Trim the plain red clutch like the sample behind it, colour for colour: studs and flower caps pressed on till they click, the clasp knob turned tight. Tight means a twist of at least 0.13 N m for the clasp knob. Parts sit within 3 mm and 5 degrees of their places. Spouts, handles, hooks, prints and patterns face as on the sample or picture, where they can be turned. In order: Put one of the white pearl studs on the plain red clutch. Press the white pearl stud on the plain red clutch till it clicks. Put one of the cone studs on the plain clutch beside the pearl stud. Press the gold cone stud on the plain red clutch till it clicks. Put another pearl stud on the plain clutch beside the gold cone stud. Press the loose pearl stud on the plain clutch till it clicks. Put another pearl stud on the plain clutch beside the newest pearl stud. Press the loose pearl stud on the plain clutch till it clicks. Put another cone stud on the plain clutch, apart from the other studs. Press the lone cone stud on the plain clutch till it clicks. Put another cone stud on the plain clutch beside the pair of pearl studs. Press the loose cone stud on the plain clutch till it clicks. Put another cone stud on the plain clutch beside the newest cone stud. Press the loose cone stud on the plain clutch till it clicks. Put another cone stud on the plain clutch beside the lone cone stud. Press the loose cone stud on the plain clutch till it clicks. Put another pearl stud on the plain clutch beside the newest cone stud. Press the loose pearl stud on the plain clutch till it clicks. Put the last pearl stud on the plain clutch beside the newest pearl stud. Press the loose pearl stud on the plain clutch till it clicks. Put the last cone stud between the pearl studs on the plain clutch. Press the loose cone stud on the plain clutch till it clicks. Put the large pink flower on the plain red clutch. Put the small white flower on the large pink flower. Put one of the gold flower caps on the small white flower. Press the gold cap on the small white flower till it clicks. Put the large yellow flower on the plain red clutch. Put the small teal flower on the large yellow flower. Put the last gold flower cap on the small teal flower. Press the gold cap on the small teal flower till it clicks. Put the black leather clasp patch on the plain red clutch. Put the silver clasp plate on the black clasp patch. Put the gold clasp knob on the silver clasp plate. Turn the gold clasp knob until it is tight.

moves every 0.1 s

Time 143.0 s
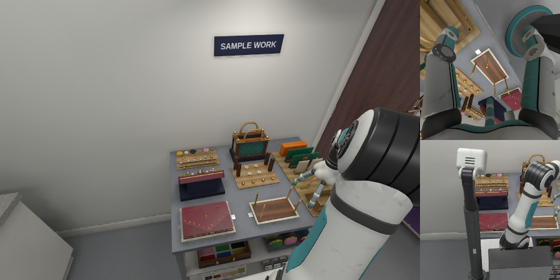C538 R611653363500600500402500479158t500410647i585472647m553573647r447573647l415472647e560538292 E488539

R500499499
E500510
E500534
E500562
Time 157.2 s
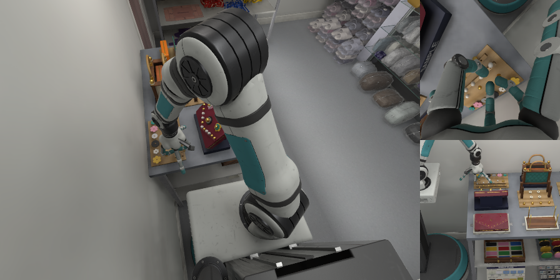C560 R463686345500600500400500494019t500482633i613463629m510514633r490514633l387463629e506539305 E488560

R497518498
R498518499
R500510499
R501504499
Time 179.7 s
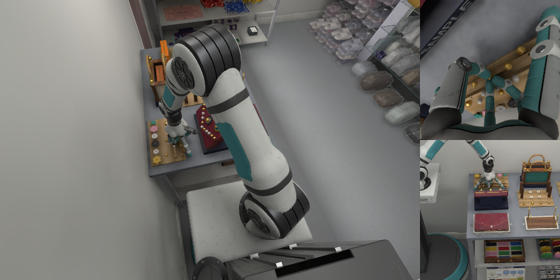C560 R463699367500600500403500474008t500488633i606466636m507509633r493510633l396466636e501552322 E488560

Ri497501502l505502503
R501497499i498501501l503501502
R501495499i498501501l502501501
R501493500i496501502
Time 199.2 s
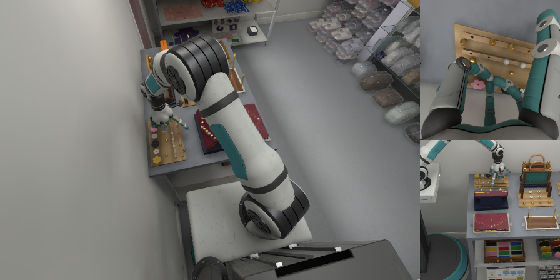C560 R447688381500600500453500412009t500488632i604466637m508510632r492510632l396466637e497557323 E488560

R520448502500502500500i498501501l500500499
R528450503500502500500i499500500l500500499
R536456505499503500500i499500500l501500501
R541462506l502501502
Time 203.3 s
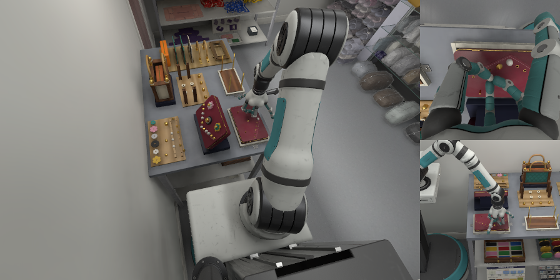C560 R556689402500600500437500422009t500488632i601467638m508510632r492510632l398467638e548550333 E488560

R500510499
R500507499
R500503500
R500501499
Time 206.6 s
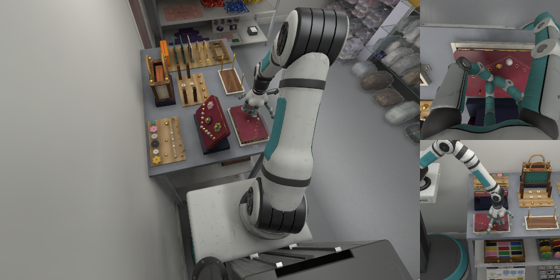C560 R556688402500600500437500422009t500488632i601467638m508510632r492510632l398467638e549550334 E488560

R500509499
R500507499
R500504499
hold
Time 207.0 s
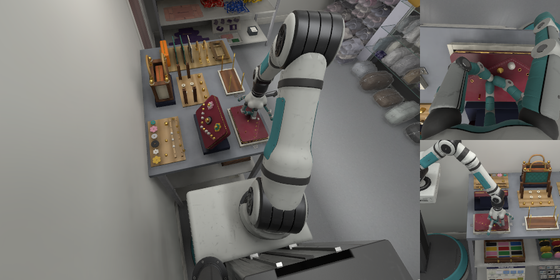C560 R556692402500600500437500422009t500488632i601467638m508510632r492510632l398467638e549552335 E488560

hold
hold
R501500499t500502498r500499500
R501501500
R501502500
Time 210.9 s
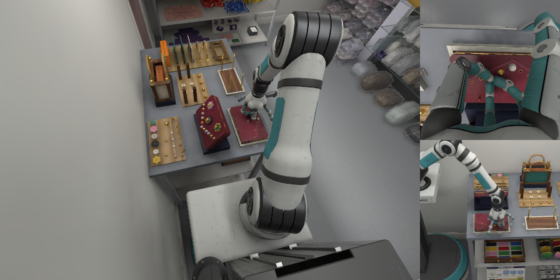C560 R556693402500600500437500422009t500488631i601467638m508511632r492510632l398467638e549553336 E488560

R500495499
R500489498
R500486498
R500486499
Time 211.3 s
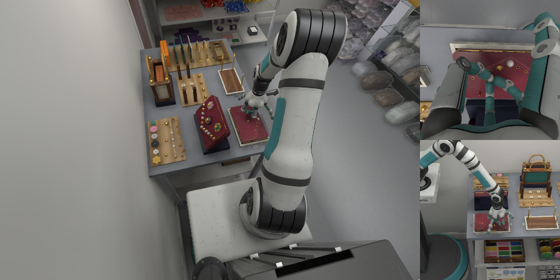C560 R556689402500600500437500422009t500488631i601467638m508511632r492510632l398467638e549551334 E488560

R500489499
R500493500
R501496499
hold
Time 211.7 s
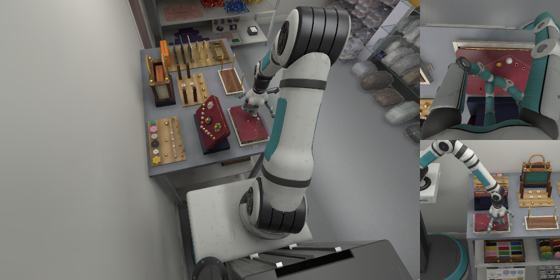C560 R556686402500600500437500422009t500488631i601467638m508511632r492510632l398467638e548549332 E488560

hold
R500499499t500501500m499499500r502499499
hold
hold
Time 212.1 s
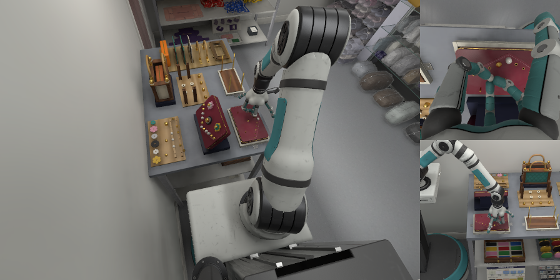C560 R556686402500600500437500422010t500488632i601467638m508511632r493511632l398467638e548549332 E488560

hold
hold
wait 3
R500505499
R500510499
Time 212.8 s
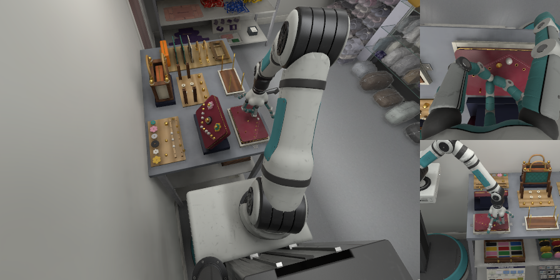C560 R556688402500600500437500422010t500488632i601467638m508511633r493511632l398467638e548549333 E488560

R500511499
R500509499
R500507498
R500504499
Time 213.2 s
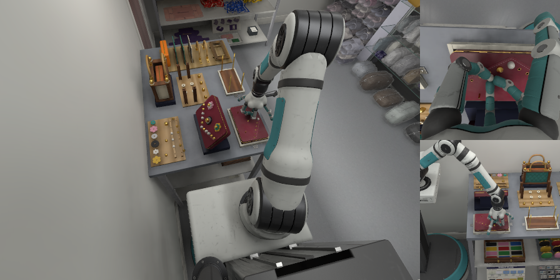C560 R556692401500600500437500422010t500488632i601467638m508511633r493511632l398467638e549552335 E488560

hold
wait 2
R501500499
R501502499
R501502499
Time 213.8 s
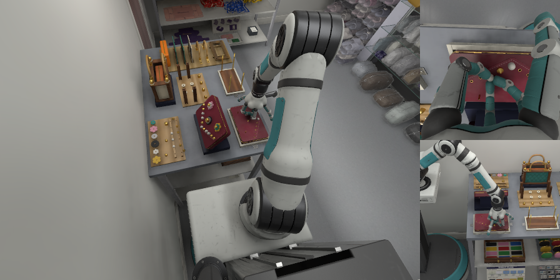C560 R556692402500600500437500422010t500488632i601467638m508511633r493511632l398467638e549552336 E488560

R500502499
hold
hold
hold
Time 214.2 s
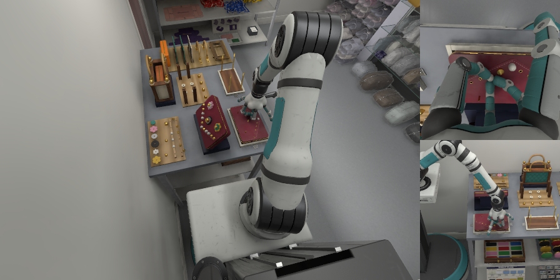C560 R556693402500600500437500422010t500488632i601467638m508511633r493511632l398467638e549553336 E488560

R501500499
R501501500r500499499
Rt500501500r500499500
Rt500499500m500501500r500501500
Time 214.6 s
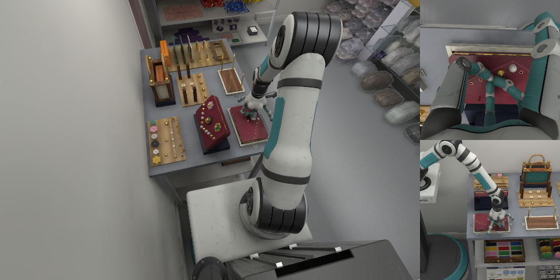C560 R556693402500600500437500422009t500488632i601467638m508511632r493510632l398467638e549553336 E488560

Rm501501500r499501500
R500500499t500498500m501501500r499501500
Rt500498500m501502500r499501500
Rt500496500m502503500r498503500
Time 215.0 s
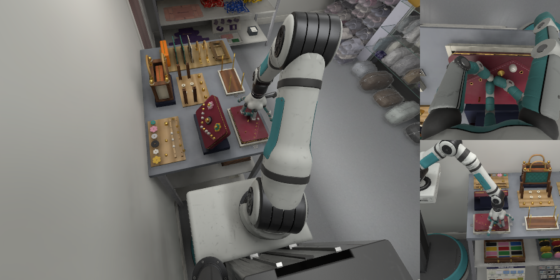C560 R556694402500600500437500422013t500486632i601467638m509512632r492512632l398467638e549553336 E488560

Ri504499498l496499498
Ri507498495l493498495
Rt500499500i508497494l492497494
Ri506498494l494498494
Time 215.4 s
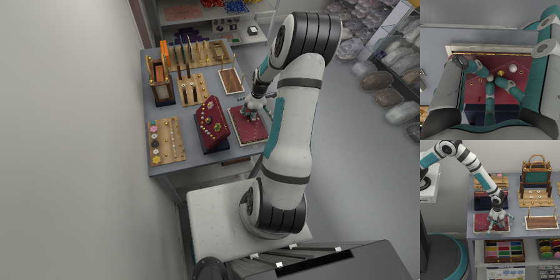C560 R556694402500600500437500422019t500483632i609464633m510514632r490514632l391464633e549553336 E488560

Ri505498496
Rl498500498
Ri504499496l498499498
Rl498499498
Rl497499498
R500496499l496499496
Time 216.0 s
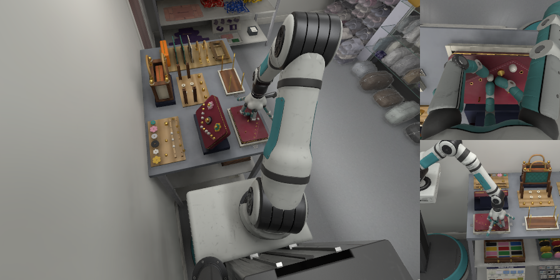C560 R556694402500600500437500422019t500483632i611464631m510514632r490514632l391464633e549553336 E488560

R500493499i502499498
R501491499
R501492499i503499497
hold
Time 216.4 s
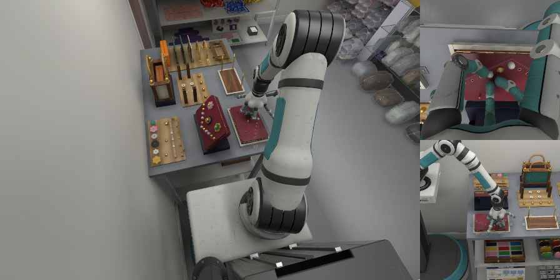C560 R556691402500600500437500422019t500483632i611464631m510514632r490514632l388464629e549551335 E488560

R500497499
Rt500501500i502500498m499499500r501499500
R500499499t500504500m497496500r502496500
hold
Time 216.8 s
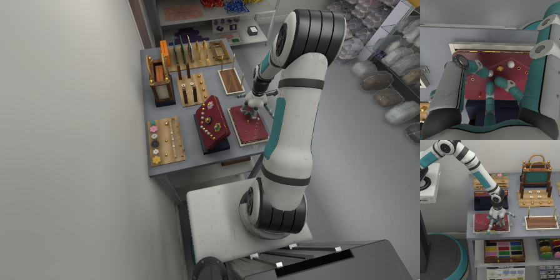C560 R556690402500600500437500422016t500484632i611464631m509513633r491513632l387463629e549551334 E488560

Rt500504500m497496500r503496500
Rt500504500m497496500r503496500
Rt500504500m497496500
Rt500505500m497496500r503496500
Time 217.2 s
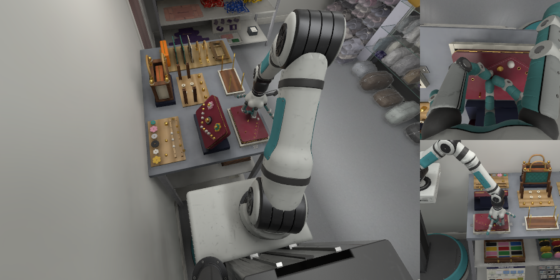C560 R556690402500600500437500422006t500490632i610465632m507509633r493508633l387463629e549551335 E488560

Rt500505500m496495500r504496500
Rt500505500m495495501r505496501
Rt500502499m497497497r503498498
Rt500505496i498500502m494495494r505496494l505502505
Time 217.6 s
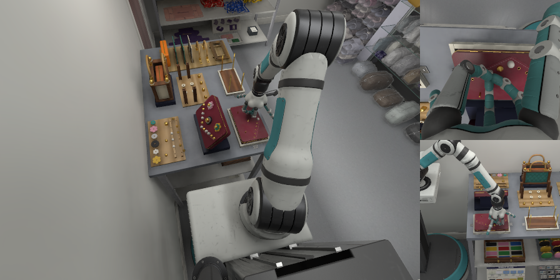C560 R556690402500600500437500422000t500493633i610465632m506505636r494506635l387463629e549551335 E488560

R501503499t500503498i496501503m495496497r504497496l506502505
R501506499l506502505
R500507499m496497498r504498498l506502505
R500510500t500504497i497501502m495496496r505497496l505501504
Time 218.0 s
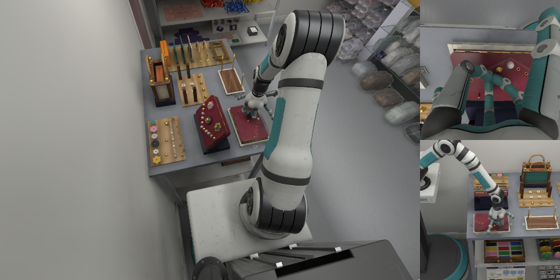C560 R556691402500600500437500422000t500494632i606466635m506505635r493505634l394466635e549552336 E488560

R501513500i498500501l502500501
R501515500i500499500l499500499
R501517500t500503499i502499499r505496497l497499498
R501520500i502500498l497499498
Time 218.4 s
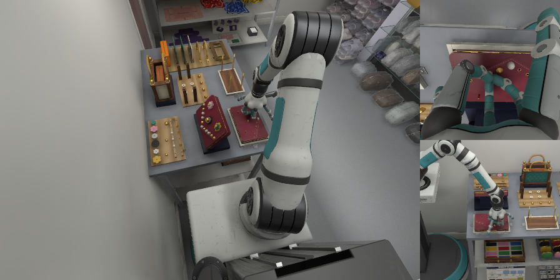C560 R556692403500600501437501422000t500495630i606465635m506507633r493506632l395466636e549553337 E488560

hold
Ri502500498m494494498
hold
hold
R501512500t500501501i506498495m495495499r504497499l499500499
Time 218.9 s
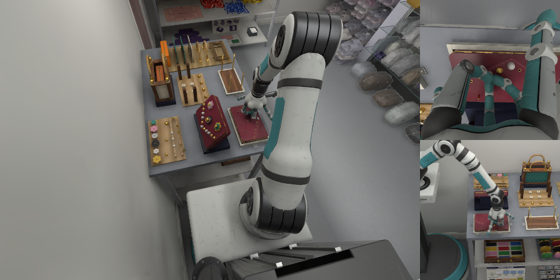C559 R556692403500600501437501422000t500495629i605466637m507507633r493507632l393465635e549553338 E488560

R501504500t500495502i506498495m499501499r501501500l497499497
R501497500t500489503i506498495m503506500r497507501l495498495
R501489500500501500500t500495503m500502500r501502501l494498495
R498477499500505500500t500495502i503499497m501503500r499503500l496499497
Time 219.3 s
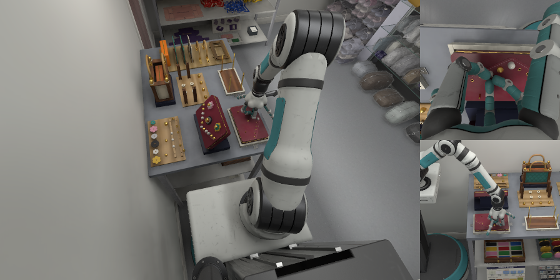C560 R556690402500600500437500423009t500487632i610464632m508510633r492510633l389464630e549551334 E488560

R494468497500509500500t500495501m502504500r498504500
R484462494500513500500t500495500i502499498
R475459492500516500500i503499497m502504500
R466461490500517500500
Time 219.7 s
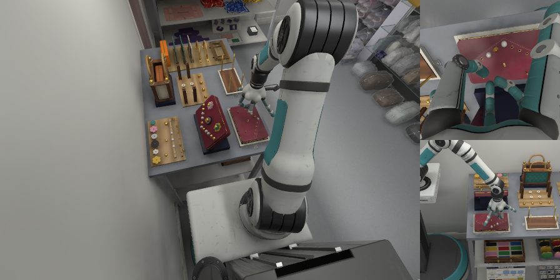C560 R550675400501600500424500435017t500483633i611464631m510513633r490513633l387463629e545543325 E488560

R461466489500517501500i502499498
R457471488500517501500
R455475488500517501500
R453479487499517500500
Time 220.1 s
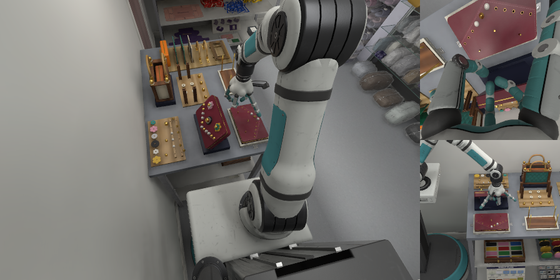C560 R532662395500600501410500457019t500483633i613463629m510514633r490514633l387463629e538536315 E488560

R452482486499517500500
R451486486500517501500
R451489486500518501500
R450492485500518501500
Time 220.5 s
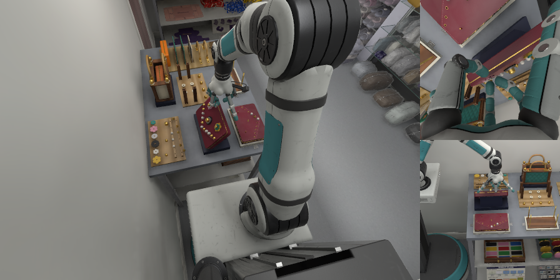C560 R511656390501600500402501481019t500483633i613463629m510514633r490514633l387463629e532534310 E488560

R450495485500517501500
R450499486500517501500
R450503486500518501500
R451508486500518501500
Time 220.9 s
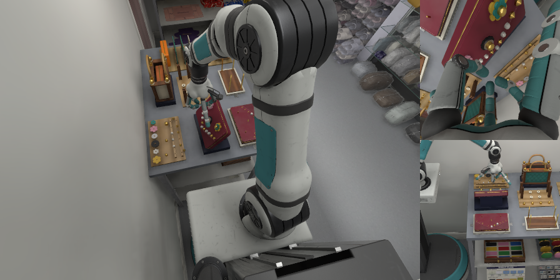C560 R489656384500600501400500507019t500483633i613463629m510514633r490514633l387463629e525534308 E488560

R452513486499517501500
R454518487499517501500
R456523488500517501500
R460530489500518501500
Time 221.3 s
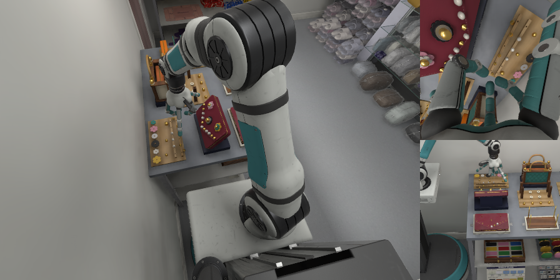C560 R468664378500600500405500532019t500483633i613463629m510514633r490514633l387463629e515539312 E488560

R465536490500518501500
R472542492500517500500
R478544494500516500500
R486541496501514501500
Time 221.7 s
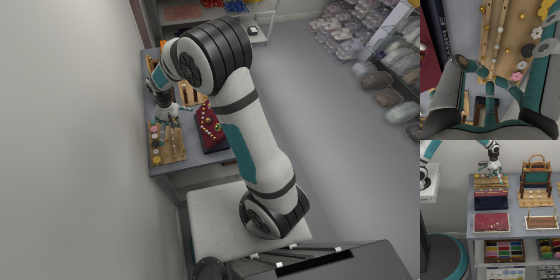C560 R455681375501600499417501555019t500483633i613463629m510514633r490514633l387463629e503549318 E488560

R494534498501510501500
R499523498500505501500
R500514499
R501506500
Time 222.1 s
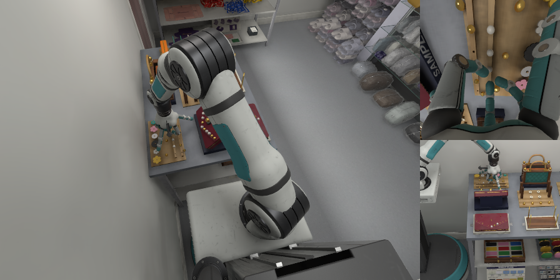C560 R453692374500600500422500563019t500483633i613463629m510514633r490514633l387463629e499555322 E488560

R501502499
R501500499
hold
hold
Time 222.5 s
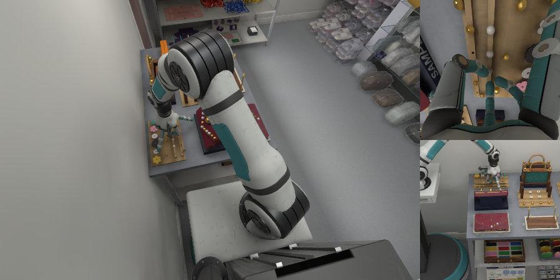C560 R453693374500600500422500563019t500483633i613463629m510514633r490514633l387463629e498555323 E488560

hold
hold
hold
R502498500
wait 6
R501504500
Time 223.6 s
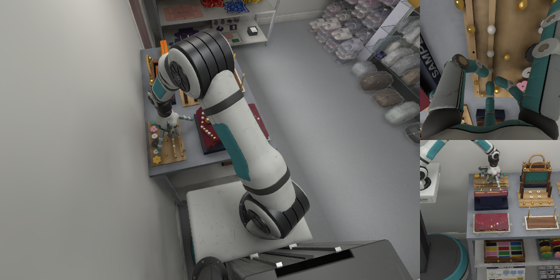C560 R453693375500600500422500563019t500483633i613463629m510514633r490514633l387463629e499555323 E488560

R501510500
R501512500
R501510500
R501507499
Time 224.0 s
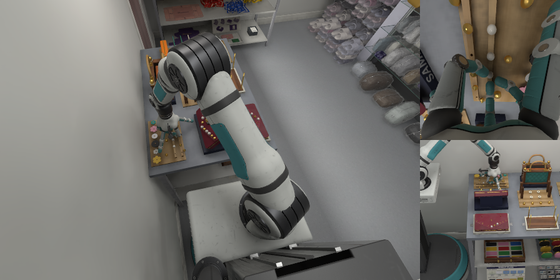C560 R453698375500600500422500563019t500483633i613463629m510514633r490514633l387463629e497558324 E488560

R501504499
hold
hold
Rt500502500m499498500r501498500
Rt500505500m497495500r503496500
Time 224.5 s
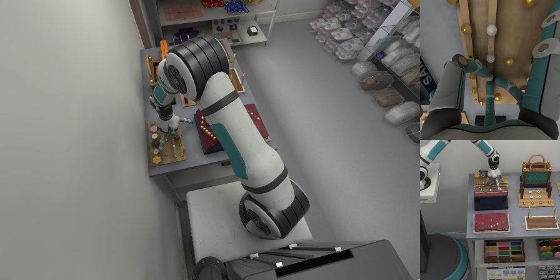C560 R453699375500600500422500563018t500483633i613463629m510514633r490514633l387463629e497559325 E488560

Rt500505500r503496500
Rt500505500m497495500r503496500
Rt500505500m497495500r503496500
Rt500501498i499500501m499499498r501499498
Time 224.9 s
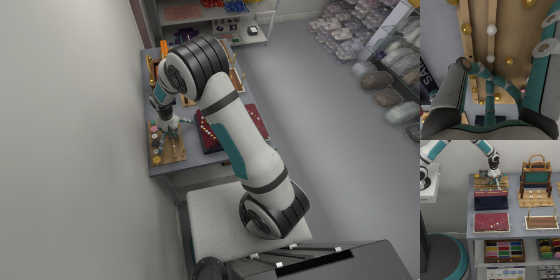C560 R453699375500600500422500563008t500488634i613463629m507510634r493510634l387463629e497559325 E488560

Rt500502497i497501503m498499497r501498497l503501502
Ri495502504l504501504
Ri495502504r501499499l504501504
Rt500501499i497501503m499498499l506502505
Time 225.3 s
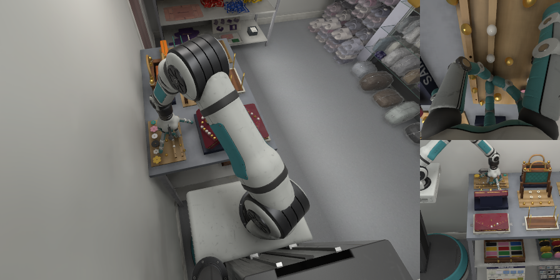C560 R453699375500600500422500563009t500488632i608465633m507510633r492510632l390464632e497559325 E488560

Ri494502505l503501503
hold
R501497499t500502499i497501502
R501495499
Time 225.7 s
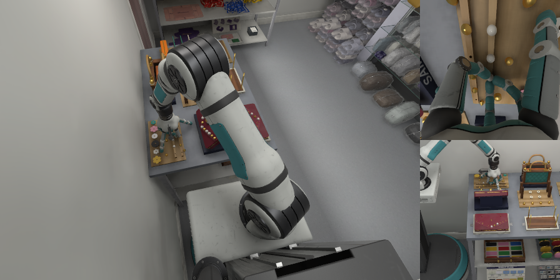C560 R453699375500600500422500563009t500488632i603466637m507510633r492510633l395466636e497558325 E488560

R501493499i499500500
R501491500501501500500
R501483500500503500500
R502473500500506500500
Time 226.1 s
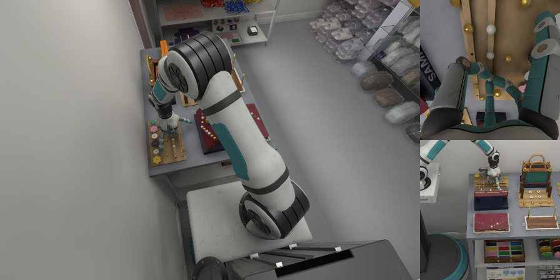C560 R453695375500600500423500564009t500488632i602467637m507510633r492510633l395466636e498556323 E488560

R505460501500510500500
R509451501500513500500
R514448503500514500500
R520449506500514500500
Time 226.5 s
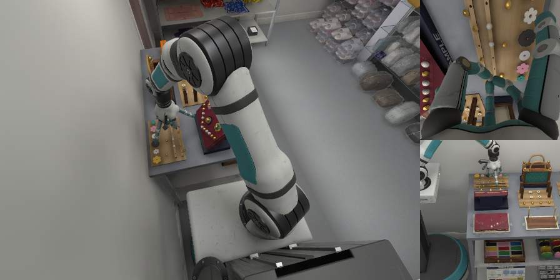C560 R457676376500600500436500576009t500488632i602467637m507510633r492510633l395466636e506546316 E488560

R527452508500515500500
R533455509500515500500
R538461511499515500500
R543467512499515500500
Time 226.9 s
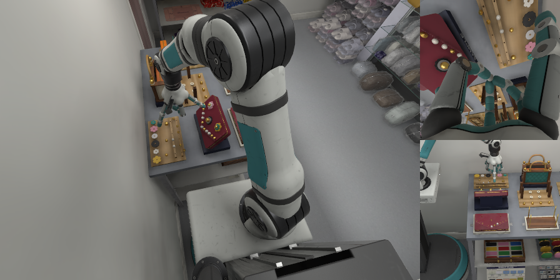C560 R469657380500600500454500589009t500488632i602467637m507510633r492510633l395466636e517537310 E488560

R547472513500514499500
R549476514500514499500
R551482514500515500500
R553487514500515500500
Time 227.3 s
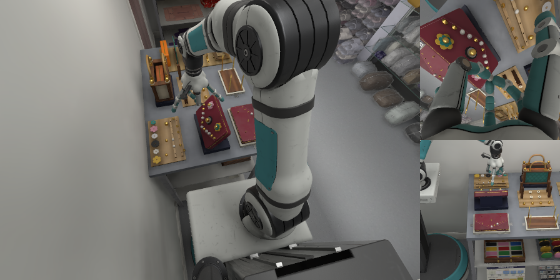C560 R490647386499600500474500597009t500488632i602467637m507510633r492510633l395466636e526533306 E488560

R554491514500514499500
R554494514500514499500
R554499515500515499500
R554503515500515500500
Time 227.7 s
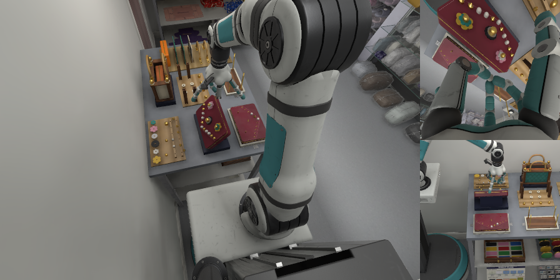C560 R512645393500600500496500600009t500488632i602467637m507510633r492510633l395466636e533532307 E488560

R553508515501515500500
R552512514501515499500
R550518513500514499500
R547524513500514500500
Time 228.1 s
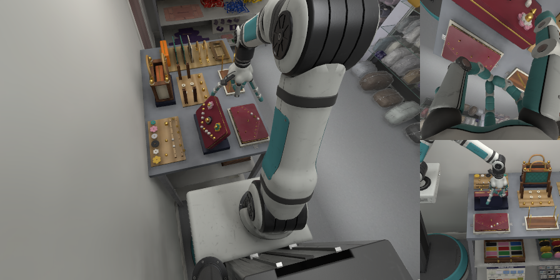C560 R534650399500600500518500598009t500488632i602467637m507510633r492510633l395466636e539535313 E488560

R542532513500515500500
R537538511500514499500
R528545509501509499500
R520548507
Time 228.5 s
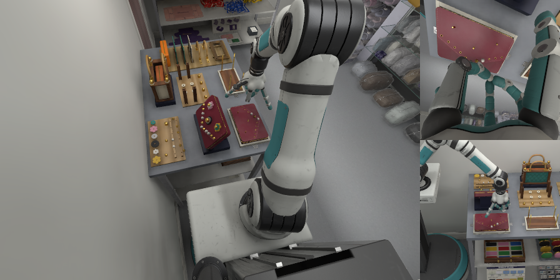C560 R549667405500600499536501593009t500488632i602467637m507510633r492510633l395466636e545542324 E488560

R512545503
R506538501i499500501m499498498r502500499
R502526500
R501516500
